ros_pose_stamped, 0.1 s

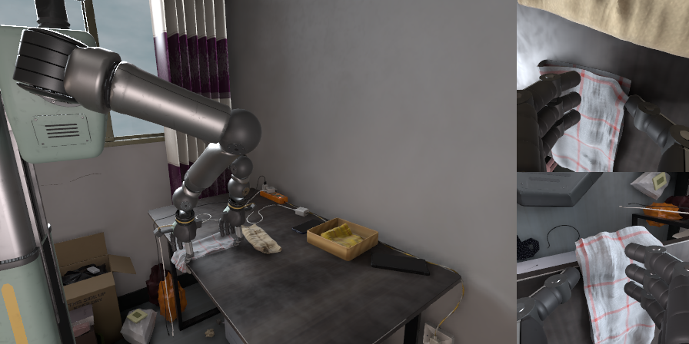R 304 49 764, -4 35 -94, -11 93 35, 47, tips 0 -33 145, 23 31 146, 0 31 146, -23 30 147. L 491 73 762, -5 34 -94, 10 -94 -34, 45, tips 0 33 145, 23 -31 147, 0 -30 147, -23 -31 146. Base. Camera 151 -872 1255, 43 87 -23, 89 -45 -4
right_pose: {position: {x: 0.3041, y: 0.0489, z: 0.7639}, orientation: {x: 0.056, y: -0.982, z: -0.179, w: 0.008}}
right_gripper: {position: 0.0468}
right_thumb: {thumb_x: 0.0000, thumb_y: -0.0335, thumb_z: 0.1449}
right_index: {index_x: 0.0230, index_y: 0.0305, index_z: 0.1464}
right_middle: {middle_x: 0.0000, middle_y: 0.0310, middle_z: 0.1464}
right_ring: {ring_x: -0.0230, ring_y: 0.0297, ring_z: 0.1467}
left_pose: {position: {x: 0.4911, y: 0.0726, z: 0.7625}, orientation: {x: -0.984, y: -0.054, z: 0.014, w: 0.171}}
left_gripper: {position: 0.0455}
left_thumb: {thumb_x: 0.0000, thumb_y: 0.0329, thumb_z: 0.1452}
left_index: {index_x: 0.0230, index_y: -0.0307, index_z: 0.1466}
left_middle: {middle_x: 0.0000, middle_y: -0.0303, middle_z: 0.1465}
left_ring: {ring_x: -0.0230, ring_y: -0.0308, ring_z: 0.1462}
base: {forward: 0.0000, left: 0.0000, turn_left: 0.000}

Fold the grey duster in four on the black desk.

right_pose: {position: {x: 0.3040, y: 0.0489, z: 0.7663}, orientation: {x: 0.056, y: -0.982, z: -0.179, w: 0.008}}
right_gripper: {position: 0.0500}
right_thumb: {thumb_x: 0.0000, thumb_y: -0.0353, thumb_z: 0.1446}
right_index: {index_x: 0.0230, index_y: 0.0328, index_z: 0.1462}
right_middle: {middle_x: 0.0000, middle_y: 0.0332, middle_z: 0.1460}
right_ring: {ring_x: -0.0230, ring_y: 0.0326, ring_z: 0.1464}
left_pose: {position: {x: 0.4909, y: 0.0715, z: 0.7645}, orientation: {x: -0.984, y: -0.054, z: 0.014, w: 0.171}}
left_gripper: {position: 0.0497}
left_thumb: {thumb_x: 0.0000, thumb_y: 0.0346, thumb_z: 0.1452}
left_index: {index_x: 0.0230, index_y: -0.0330, index_z: 0.1468}
left_middle: {middle_x: 0.0000, middle_y: -0.0329, middle_z: 0.1464}
left_ring: {ring_x: -0.0230, ring_y: -0.0325, ring_z: 0.1460}
base: {forward: -0.0002, left: 0.0000, turn_left: 0.000}
